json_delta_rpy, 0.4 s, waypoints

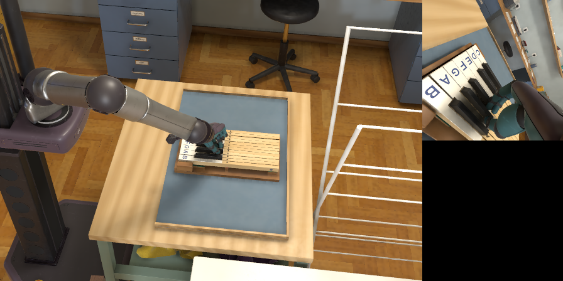R 588 79 77, 40 3 -92, -4 100 1, 10, tips 15 34 124, 23 60 125, 6 59 125, -10 43 56, -22 42 51. Base. Camera 685 -1218 1456, -6 69 -72, 99 11 2

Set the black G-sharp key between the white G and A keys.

{"arm": {"position": {"x": -0.1, "y": -0.6, "z": 10.5}, "grip": 0.13, "thumb": {"thumb_x": 0.2, "thumb_y": -0.9, "thumb_z": -0.1}, "index": {"index_x": 0.0, "index_y": 1.3, "index_z": 0.1}, "middle": {"middle_x": -0.4, "middle_y": 1.2, "middle_z": 0.0}, "ring": {"ring_x": -0.2, "ring_y": 0.3, "ring_z": -0.4}, "little": {"little_x": 0.8, "little_y": -0.8, "little_z": 0.6}}}
